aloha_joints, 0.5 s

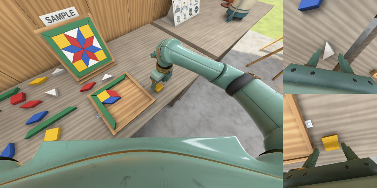R joints 66 28 -67 107 112 -129 76, 439 -104 51, 0 1 -100, 65 -76 -1, 72. L joints 84 119 -104 81 124 -78 -142, 125 724 49, 0 -1 -100, -84 54 0, 56. Torso joints 318. Base. Camera 139 -1 485, 48 -1 -88, -2 -100 0
[1.474, 2.075, -1.813, 1.410, 2.159, -1.364, -2.481, 0.51, 1.149, 0.488, -1.170, 1.870, 1.948, -2.259, 1.330, 0.66, 0.318, 0.000, 0.000, 0.000]

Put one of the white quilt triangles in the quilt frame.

[1.504, 2.027, -1.894, 1.355, 2.155, -1.302, -2.529, 0.51, 1.149, 0.488, -1.170, 1.870, 1.948, -2.259, 1.330, 0.66, 0.318, 0.000, 0.000, 0.000]
